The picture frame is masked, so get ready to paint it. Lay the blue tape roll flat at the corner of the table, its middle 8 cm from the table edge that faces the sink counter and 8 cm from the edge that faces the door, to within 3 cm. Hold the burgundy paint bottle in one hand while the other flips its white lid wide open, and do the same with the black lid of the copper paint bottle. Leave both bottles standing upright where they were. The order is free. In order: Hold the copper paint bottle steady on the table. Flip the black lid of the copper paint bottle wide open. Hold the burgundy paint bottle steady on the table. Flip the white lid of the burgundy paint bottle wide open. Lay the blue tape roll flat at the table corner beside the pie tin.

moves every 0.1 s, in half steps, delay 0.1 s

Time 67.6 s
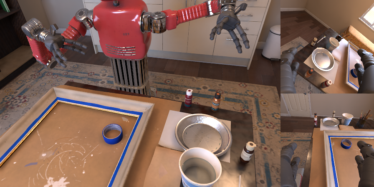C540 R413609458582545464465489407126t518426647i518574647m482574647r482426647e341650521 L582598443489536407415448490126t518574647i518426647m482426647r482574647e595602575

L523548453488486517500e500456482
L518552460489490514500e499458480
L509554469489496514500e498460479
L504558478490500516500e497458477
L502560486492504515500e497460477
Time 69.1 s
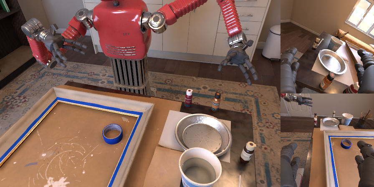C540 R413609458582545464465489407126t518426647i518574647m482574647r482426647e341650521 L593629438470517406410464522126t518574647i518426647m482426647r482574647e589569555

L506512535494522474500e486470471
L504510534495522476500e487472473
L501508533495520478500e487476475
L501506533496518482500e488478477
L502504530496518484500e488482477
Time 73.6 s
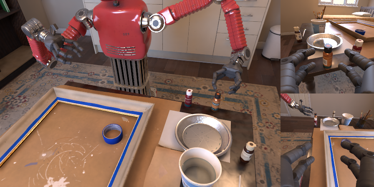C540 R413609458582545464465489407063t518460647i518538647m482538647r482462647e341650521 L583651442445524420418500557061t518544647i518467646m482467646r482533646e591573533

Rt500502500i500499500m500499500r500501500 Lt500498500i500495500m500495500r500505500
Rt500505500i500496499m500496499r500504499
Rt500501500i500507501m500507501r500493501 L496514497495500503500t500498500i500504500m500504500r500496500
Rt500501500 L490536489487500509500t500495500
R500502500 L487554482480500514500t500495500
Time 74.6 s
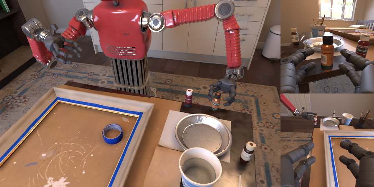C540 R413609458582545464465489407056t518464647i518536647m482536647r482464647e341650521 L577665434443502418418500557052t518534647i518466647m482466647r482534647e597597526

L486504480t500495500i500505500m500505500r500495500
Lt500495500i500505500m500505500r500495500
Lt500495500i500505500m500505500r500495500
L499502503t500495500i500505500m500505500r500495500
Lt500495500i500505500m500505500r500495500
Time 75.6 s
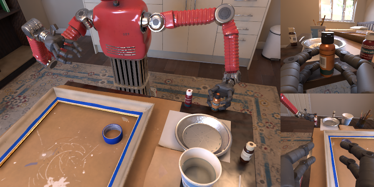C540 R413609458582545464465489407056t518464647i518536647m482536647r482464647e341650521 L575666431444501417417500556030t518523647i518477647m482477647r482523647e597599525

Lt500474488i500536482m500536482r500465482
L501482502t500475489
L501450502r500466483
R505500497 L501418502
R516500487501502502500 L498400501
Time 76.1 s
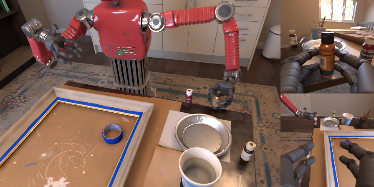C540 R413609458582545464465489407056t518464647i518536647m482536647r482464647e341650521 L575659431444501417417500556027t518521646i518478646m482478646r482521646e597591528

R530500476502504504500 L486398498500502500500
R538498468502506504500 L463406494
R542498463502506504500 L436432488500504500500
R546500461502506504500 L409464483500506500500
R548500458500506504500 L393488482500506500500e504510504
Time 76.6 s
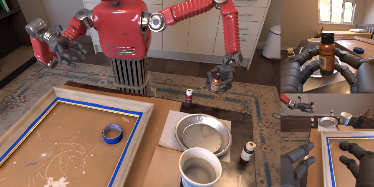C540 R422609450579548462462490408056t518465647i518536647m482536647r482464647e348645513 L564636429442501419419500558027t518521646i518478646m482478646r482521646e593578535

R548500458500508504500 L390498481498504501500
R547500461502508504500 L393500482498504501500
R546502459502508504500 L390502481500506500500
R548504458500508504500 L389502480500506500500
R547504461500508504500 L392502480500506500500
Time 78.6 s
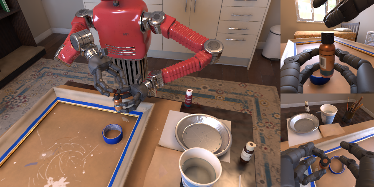C540 R465620409555561443437486423056t518465647i518536647m482536647r482464647e386629493 L465645411430501429429500570027t518521646i518478646m482478646r482521646e578632490

hold
hold
hold
R503518505496502502500t500501500i500499500m500499500r500501500
R505534506494502505500t500504500i500495500m500495500r500505500
R504540504494500505500t500508500i500492500m500492500r500508500
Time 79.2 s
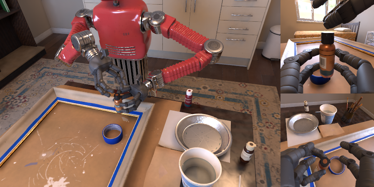C540 R466623409554561442437484424055t518465647i518536647m482536647r482464647e385631494 L465645411430501429429500570027t518521646i518478646m482478646r482521646e578632490

R502538504494500505500t500510500i500489500m500489500r500511500
R502528504t500511500i500489500m500489500r500511500
R501516502t500511500i500488500m500488500r500512500
Rt500503499i500495499m500495499r500505499
Rt500513495i500480492m500480492r500520492
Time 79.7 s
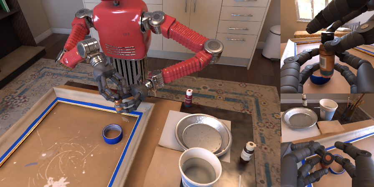C540 R466630409552560440437479425024t518480647i518521647m482521647r482478647e384635495 L465645411430501429429500570027t518521646i518478646m482478646r482521646e578632490

Rt500524489i500466482m500465482r500536482
Rt500531484i500459474m500457473r500545472
Rt500520489i500473483r500545472
Rt500513493i500482490m500466481r500539479
Rt500507496i500491496m500474488r500531486
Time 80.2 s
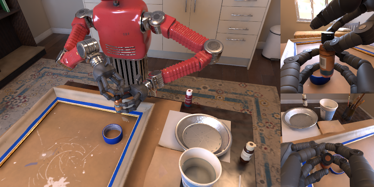C540 R466630409553560440437480425000t518493642i518502639m482516645r482480646e384635495 L465645411429501429429500571027t518521646i518478646m482478646r482521646e578632490

Rt500500499i500500501m500483493r500522491
Rt500493502i500509504m500493498r500512497
R499500503496500502500t500490503i500515505m500498500r500506499
R502498504490500507500
R503496505485500514500t500506497i500493496m500482492r500522491
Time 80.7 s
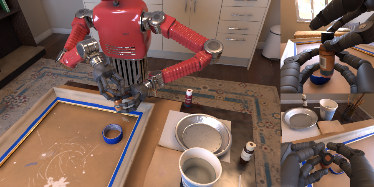C540 R466630409552560439438478425012t518484644i518512644m482517646r482479647e384635495 L465645411430501429429500570027t518521646i518478646m482478646r482521646e578632490

R504494507481500516500t500521490i500472484m500466481r500537480
R503494505480500514500t500528485i500463476m500457472r500546471 Lr500467484
R500492504482500513500t500518490i500475483
R499492503485500514500t500512494i500483491m500464479r500540478
R499492503487500511500t500505497i500492496m500472486r500533485
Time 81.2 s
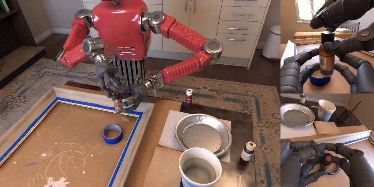C540 R467628410546557431441461429000t518493641i518503639m482517646r482479647e383635495 L464644411430500429429501570027t518521646i518479646m482478646r482521646e578633490

Rt500499500i500501501m500482492r500524491
Rt500492502i500510504m500491496r500514495
Rt500489504i500515506m500497499r500508498
hold
Rt500508497i500490495m500484493r500523490
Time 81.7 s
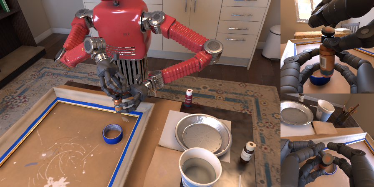C540 R467627410544555429443457430014t518483644i518513644m482514645r482480647e383635495 L465645411430501429429500570027t518521646i518479646m482479646r482521646e578632490

Rt500523488i500469481m500468481r500539478
Rt500528484i500463475m500463474r500544471
R502494504502502499500t500513493i500481488m500470482r500536480
R504488507506502495500t500497501i500502502m500490495r500515494
R508486512513500489500t500484505i500520508m500506501r500497501
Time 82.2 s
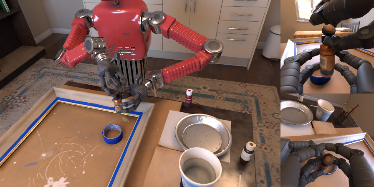C540 R467627411543556429442458431000t518492641i518502638m482513645r482484645e384634495 L465644411430501429429501570027t518521646i518479646m482479646r482521646e578632490

R513486518517498485500t500483505i500523508m500509501r500494501e506488495
R516488523521498483500i500518506m500509501r500492502
R517494525521500483500t500496501
R518498522519500484500t500500501m500502501r500498501
R517502521520500486500i500499500
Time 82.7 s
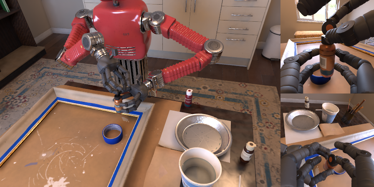C540 R471624416552560439437479425032t518476646i518524647m482524647r482477647e386634494 L465645411430501429429500570027t518521646i518479646m482479646r482521646e578632490

R512502514516500487500i500499500m500498500r500501500
R507504510511500490500t500501500
R503504505506500495500m500497499
Rt500501500m500497499
R499490498502500499500t500501500i500499500
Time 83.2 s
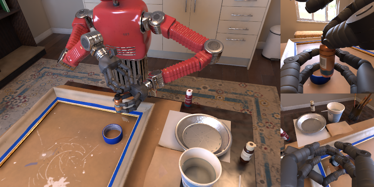C540 R473625418558561446436493423030t518477647i518523647m482524647r482478647e388635494 L465645411430501429429500570027t518521646i518479646m482479646r482521646e578632490

R495478494504500498500t500501500m500496499
R495480494m500498500
R497492499m500500501
Rm500501500
Rm500501500
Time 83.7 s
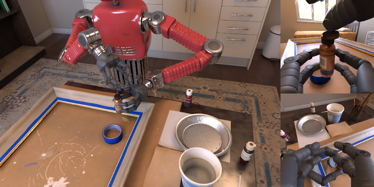C540 R472621417558562447436494423029t518478647i518522647m482521647r482478647e388632494 L465645411430501429429500570027t518521646i518479646m482479646r482521646e578632490

hold
hold
hold
Li500534483m500534484
hold
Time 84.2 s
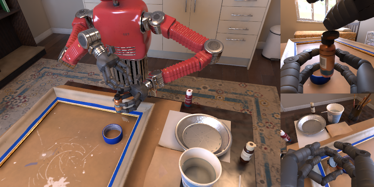C540 R472621417558562447436494423029t518478647i518522647m482522647r482478647e388632494 L465645411430501429429500570027t518521646i518479646m482479646r482521646e578632490

hold
R491478509t500497500i500503500m500503500r500497500 L530494507500498500500
R478456518t500494500i500506500m500507500r500494500 L564486512500496500500
R460448518501500497500t500491500i500510500m500510500r500490500 L586480520498496501500
R441456507503500496500t500489500i500511500m500511500r500489500 L596478521498496501500
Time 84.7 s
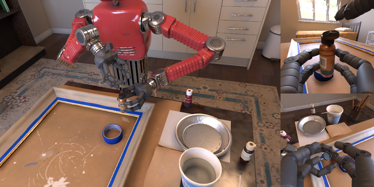C540 R469615419558561447436494423036t518474647i518526647m482526647r482474647e385629493 L474643412431501428427500569027t518521646i518479646m482479646r482521646e586627499

R429466497504500498500m500509500 L599478520501496502500
R428472496504498496500i500505500m500505500 L604478520501496502500
R442482496e466486504 L602480520500496500500
R454488494504500498500 L606484519500494500500
R479494497 L602488520498494501500
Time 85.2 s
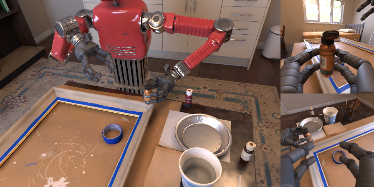C540 R451607418561561449436499423055t518464647i518535647m482535647r482465647e376626494 L502637417434501425425500566027t518521646i518479646m482479646r482521646e596608519

R494498501 L604492520498496501500
L605496521500496500500
L605496521501496502500e501444555
L602498520501496502500e498454546
L606502520500494500500
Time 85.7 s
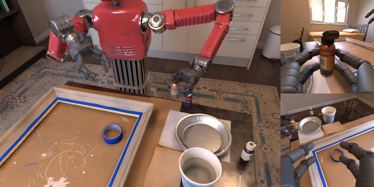C540 R450606418561561450436500423055t518464647i518536647m482535647r482465647e375626495 L531635422438501422422500562027t518521646i518479646m482479646r482521646e598592534

L605502521500494500500
L606502520500494500500
L606502519
L601506519498496501500
L589524518498494501500
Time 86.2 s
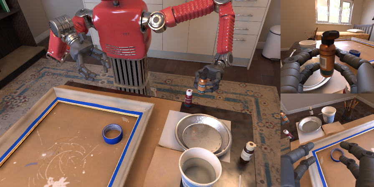C540 R450606418561561450436500423055t518464647i518536647m482535647r482465647e375626495 L560635428441501419419500559027t518521646i518479646m482479646r482521646e596584539

L577546515
L549568509500498500500
L520580504500498500500
L505582502
L501582502
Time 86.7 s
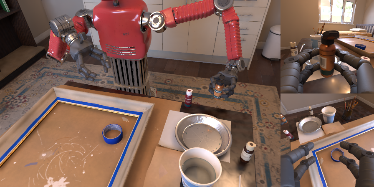C540 R450606418561561450436500423055t518464647i518536647m482535647r482465647e375626495 L574651430443500418418500557027t518521646i518479646m482479646r482521646e598593532

L500566500
L498548501
L499532503
L501524502
L500514500
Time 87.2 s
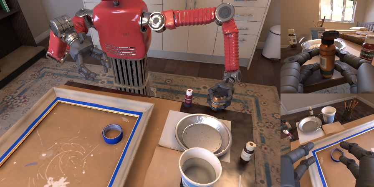C540 R450606418561561450436500423055t518464647i518536647m482535647r482465647e375626495 L574665430443500418418500557027t518521646i518479646m482479646r482521646e598600528

hold
hold
L501504502
Lt500481492i500526489m500526489r500474489
Lt500493498i500510498m500509498r500491498
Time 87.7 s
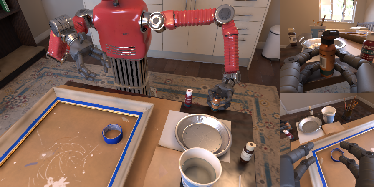C540 R450606418561561450436500423055t518464647i518536647m482535647r482465647e375626495 L574666430444500417417500556027t519521646i518479646m482479646r482521646e598601527

Lt500501500i500500501m500500501r500500501
Li500499500m500499500r500501500
hold
Lt500500499i500500499m500500499r500500499
Lt500502499i500498499m500498499r500502499
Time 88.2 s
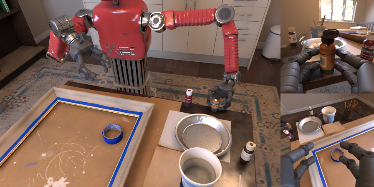C540 R450606418561561450436500423055t518464647i518536647m482535647r482465647e375626495 L574666430444501417417500556031t519524646i518476647m482476646r482524647e598601527

Lt500507500i500493500m500494500r500507500
Lt500511500i500490500m500489500r500511500
Lt500512500i500488500m500488500r500512500
Lt500511500i500488500m500488500r500512500
Lt500510500i500489500m500489500r500511500
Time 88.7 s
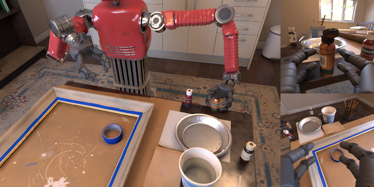C540 R450606418561561450436500423055t518464647i518536647m482535647r482465647e375626495 L574666430444501417417500556054t519536646i518465646m482465646r482535646e598601527

hold
hold
hold
hold
hold
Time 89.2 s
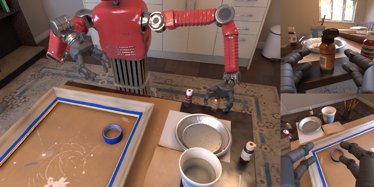C540 R450606418561561450436500423055t518464647i518536647m482535647r482465647e375626495 L574666430444501417417500556071t519544646i518457646m482456646r482544646e598601527

hold
hold
hold
L503500505
L514496524
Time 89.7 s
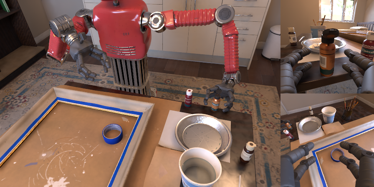C540 R450606418561561450436500423055t518464647i518536647m482535647r482465647e375626495 L574666430444500417417500556071t519544646i518457646m482456646r482544646e598601527

L527492545
L527486558502500499500e500466531
L514484564
L482482567504500496500
L448482566508500494500
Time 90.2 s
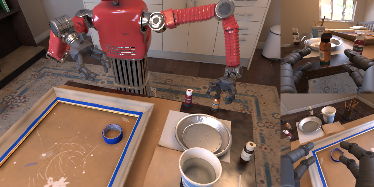C540 R450606418561561450436500423055t518464647i518536647m482535647r482465647e375626495 L579663444444502417417500556072t519544646i518457646m482456646r482544646e598591535

L429480558510502493500
L423478548512502492500
L425474520513502491500
L428468494515502490500
L441470480515502490500
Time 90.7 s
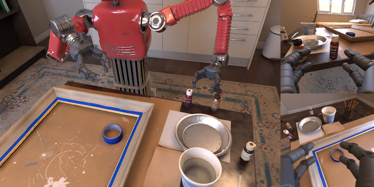C540 R450606418561561450436500423055t518464647i518536647m482535647r482465647e375626495 L562657455445514418417500556072t519544646i518457646m482456646r482544646e594578542

L460478478512500492500
L481490485505500497500
hold
hold
hold
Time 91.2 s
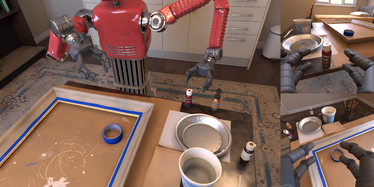C540 R450606418561561450436500423055t518464647i518536647m482535647r482465647e375626495 L552653451445524420417500556072t519544646i518457646m482456646r482544646e591572544

L495524489491500504500t500496500i500504500m500504500r500496500
L487546478481500512500t500494500i500505500m500505500r500495500
L487554473479502515500i500505500m500505500r500495500
L484550472479500513500t500495500i500505500m500505500r500495500
L482538473485500510500t500495500i500505500m500505500r500495500
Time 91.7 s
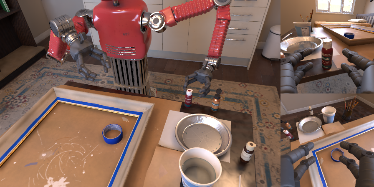C540 R450606418561561450436500423055t518464647i518536647m482535647r482465647e375626495 L549661446443509418418500557062t519539646i518461646m482461646r482539646e597590535

L481528471490500507500i500505500m500505500r500495500
L481518471t500496500i500505500m500505500r500495500
L481508476t500496500i500505500m500505500r500495500
L489502487t500496500i500505500m500505500r500495500
L496502497t500496500i500505500m500504500r500495500
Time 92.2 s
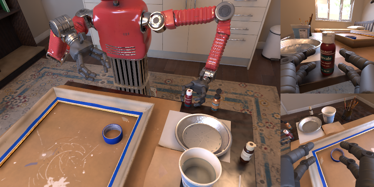C540 R450606418561561450436500423055t518464647i518536647m482535647r482465647e375626495 L544666438443501418418500557048t519532646i518468647m482468646r482532646e598599529

Lt500496500i500505500m500504500r500495500
Lt500496500i500505500m500504500r500495500
Lt500496500i500505500m500504500r500495500
Lt500496500i500505500m500504500r500495500
Lt500496500i500505500m500504500r500495500
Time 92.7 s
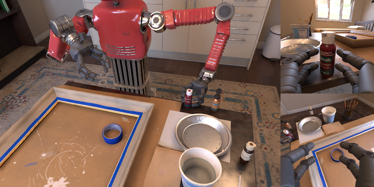C540 R450606418561561450436500423055t518464647i518536647m482535647r482465647e375626495 L544666438443502418418500557035t519526646i518475646m482474646r482525646e598599529

Lt500496500i500505500m500504500r500495500
L500500500498500501500t500501500i500500499m500504500r500501500
Lt500497499i500507498m500505499r500494498
Lt500487496i500520493m500519494r500480493
L501496502t500477491i500531486m500529487r500467485
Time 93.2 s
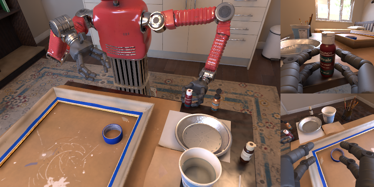C540 R450606418561561450436500423055t518464647i518536647m482535647r482465647e375626495 L544666438443501418418500557030t519524646i518478646m482477646r482523646e598599529

L501472502t500475489i500535483m500533483r500464482
L501440502t500477490m500533484r500465483
L499416503e496444549
L494408501e492444551
L475412495500502500500e491454545
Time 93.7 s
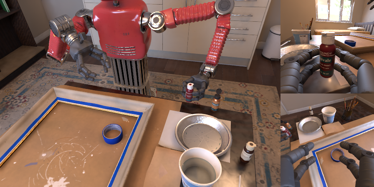C540 R450606418561561450436500423055t518464647i518536647m482535647r482465647e375626495 L544652438443501418418500557027t519521646i518479646m482478646r482521646e597589538

L449426488500504500500
L424456482500506500500
R504502503500502500500 L409484479498506501500
R513506500504510500500 L401498476498506501500
R521510498510520502500 L402502478500506500500
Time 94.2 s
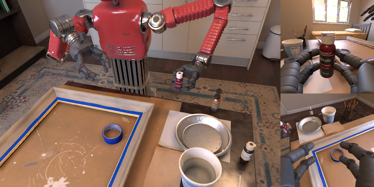C540 R450607418560562449435500424055t518464647i518536647m482535647r482465647e376626494 L525639433440501420420500560027t519521646i518479646m482478646r482521646e598593535

R527512500512524501500 L402504478500506500500
R527514500512526501500 L399504477500508500500
R524516499512526501500 L399506477500508500500
R524516499511526499500 L402510478500506500500
R523518502509526500500 L404514479500506500500
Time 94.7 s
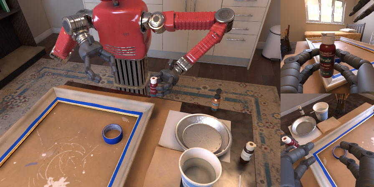C540 R457610417547568444419508441056t518464647i518536647m482536647r482465647e384624493 L497639427434501424424500566027t519521646i518479646m482478646r482521646e596612516

R522520500509528500500 L403516477500506500500
R522520500508528498500 L403518477500506500500
R521522501506526499500 L411518480499506498500
R519524502504526500500 L429518484499504498500e459538445
R519524502504526500500 L447514488500502500500
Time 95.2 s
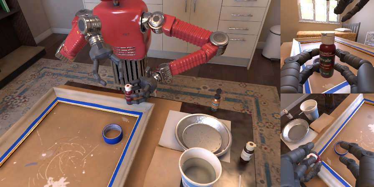C540 R462616416533572439407512465056t518464647i518536647m482536647r482465647e391624492 L471644421430501428428500570027t519521646i518479646m482478646r482521646e584631497

R518522500504526498500 L470506495
R514520502504522498500 L491504500
R508512503502512499500
hold
hold
